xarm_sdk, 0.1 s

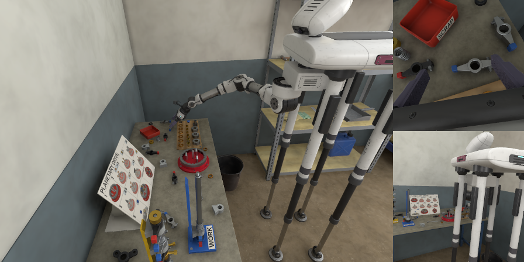R 894 -341 71, 69 0 -72, 1 -100 0, 103. Base. Camera 590 980 845, 8 -84 -54, -100 -7 -3
arm.set_servo_cartesian([894.3, -340.8, 71.5, 180.0, -44.0, 0.4])
arm.set_gripper_position(800)
base.move(0.0, 0.0, 0.0)

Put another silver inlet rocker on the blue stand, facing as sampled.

arm.set_servo_cartesian([903.3, -362.2, 65.3, 180.0, -45.1, -0.1])
